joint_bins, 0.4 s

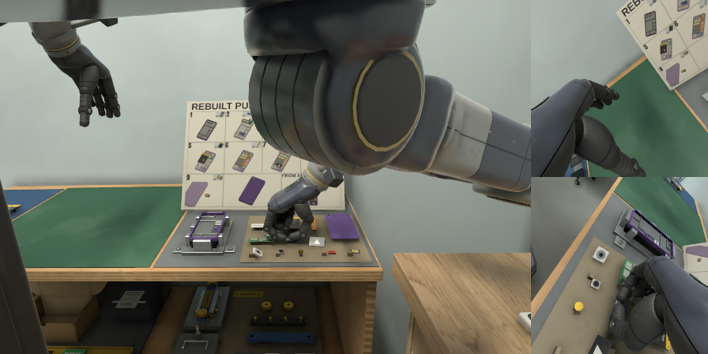R joints 56 70 -94 84 104 -65 -65, 469 -174 4, 0 0 -100, 8 100 0, 0, tips 18 36 106, 19 56 108, 6 43 74, -10 40 66, -21 39 59. L joints 52 99 -64 107 76 -91 53, 489 190 271, 0 0 -100, -100 0 0, 96, tips 15 12 123, 21 -106 124, 4 -106 125, -13 -107 122, -28 -104 102. Torso joints 580. Base. Camera -192 -174 362, 95 6 -31, 5 -100 -3

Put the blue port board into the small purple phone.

128 128 128 128 128 128 128 0 128 131 127 128 125 126 128 128 124 128 128 125 129 128 126 128 128 128 128 128 128 128 255 128 128 128 128 128 128 128 128 128 128 128 128 128 128 128 128 128 128 128
